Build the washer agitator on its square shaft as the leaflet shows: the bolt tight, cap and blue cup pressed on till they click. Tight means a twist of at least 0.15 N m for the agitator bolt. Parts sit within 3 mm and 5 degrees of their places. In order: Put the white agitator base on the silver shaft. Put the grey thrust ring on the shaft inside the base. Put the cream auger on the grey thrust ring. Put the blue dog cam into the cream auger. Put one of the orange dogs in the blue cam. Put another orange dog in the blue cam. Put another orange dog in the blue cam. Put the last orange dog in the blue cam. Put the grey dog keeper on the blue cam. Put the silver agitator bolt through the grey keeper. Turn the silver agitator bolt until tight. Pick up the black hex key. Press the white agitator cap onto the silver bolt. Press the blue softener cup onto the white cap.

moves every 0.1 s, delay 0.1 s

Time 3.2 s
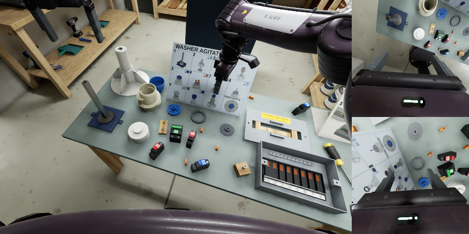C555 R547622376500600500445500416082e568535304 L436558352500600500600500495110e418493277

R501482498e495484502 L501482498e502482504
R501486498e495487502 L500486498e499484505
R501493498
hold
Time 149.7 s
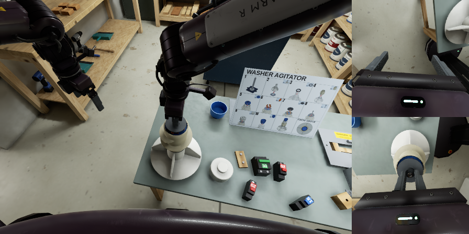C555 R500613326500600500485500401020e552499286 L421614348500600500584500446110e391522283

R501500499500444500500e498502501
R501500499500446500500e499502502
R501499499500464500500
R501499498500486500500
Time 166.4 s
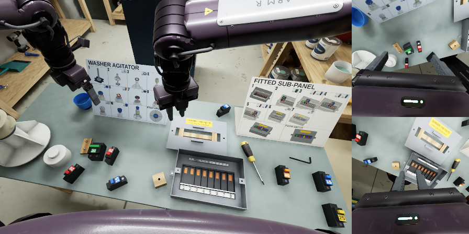C555 R500607326500600500592500539028e564516298 L421606347500600500584500446110e388519281

B499476499
B499482499
B499488500
B500493500
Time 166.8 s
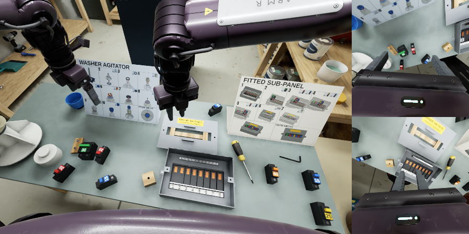C555 R500607326500600500592500539028e565516298 L421606347500600500584500446110e390519281

hold
hold
hold
hold
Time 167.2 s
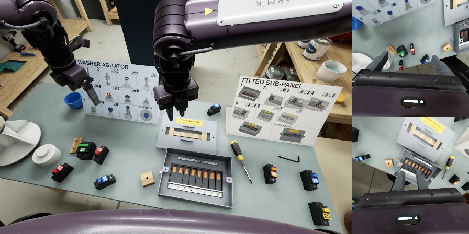C555 R500607326500600500592500539028e567516298 L421606347500600500584500446110e391519281

hold
hold
hold
hold
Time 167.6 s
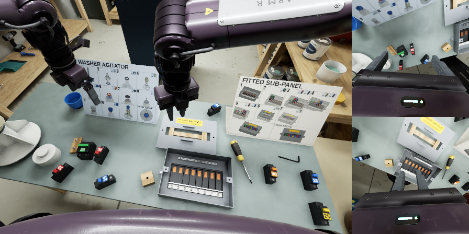C555 R500607326500600500592500539028e567516298 L421606347500600500584500446110e391519281

hold
R516507498500497500496
R533515498500494500500
R546520498500492500500
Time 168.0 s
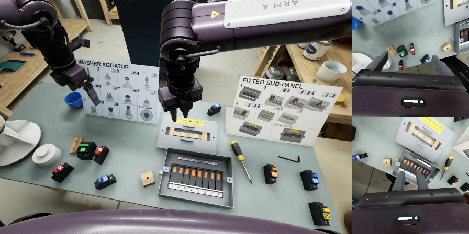C555 R505609326500600500591500541028e570517298 L421606347500600500584500446110e392519281

R553523497500491500500e538507491
R554525497500490500500e539508488
R554525497500490500500e537510487
R554525497500490500500e536511485
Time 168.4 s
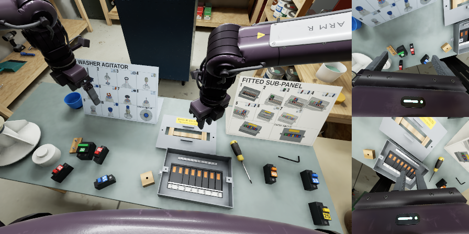C555 R527620325500600500584500554024e586520294 L421606347500600500584500446110e391519281

R554525497500490500500e534512483
R555526497500490500500e535520482
R555526497501490500500e535525480
R556526497501490499500e535529477
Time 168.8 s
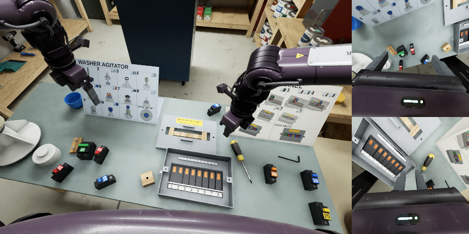C555 R551631324499600500575501567024e603527286 L421606347500600500584500446110e391519281

R555525497500490499500e532531475
R554525497500490500500e527528474
R554525497500489500500e522524475
R554526498500489499500e518523476
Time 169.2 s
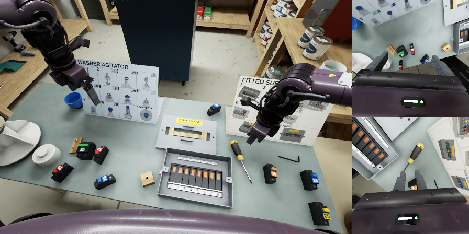C555 R572642323499600500565500576024e617540274 L421606347500600500584500446110e390519281

R554526498501490499500e514520478
R554525497501490500500e510518482
R554524497500490500500e508513486
R554526497500490499500e503510494
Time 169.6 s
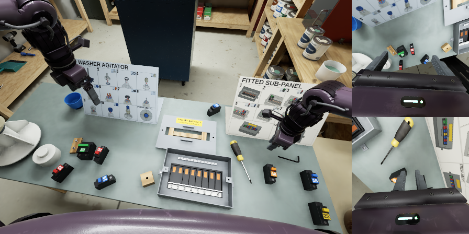C554 R600656322499600500550500586024e624549263 L421606348500600500584500446110e390519281

R553525498501490499500e502511497
R550524498501490500500e500512499
R545524498500491500500
R531526498500494499500
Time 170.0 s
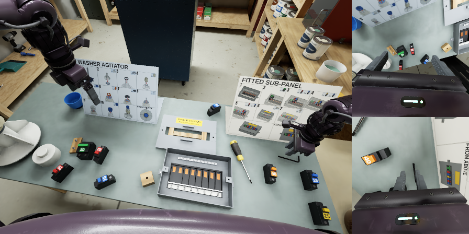C554 R623667321499600500537500593024e626554260 L421606348500600500584500446110e390519281

R517527499501497499500
R507524499
R501518499
R498509499
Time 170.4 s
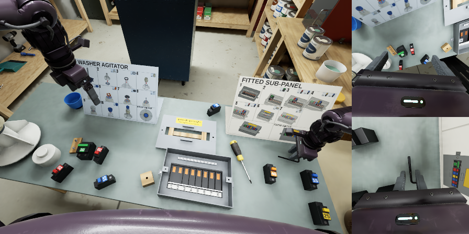C555 R630678321500600500533500595024e623559264 L421606347500600500584500446110e390519281

hold
hold
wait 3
R499498500
R498498500
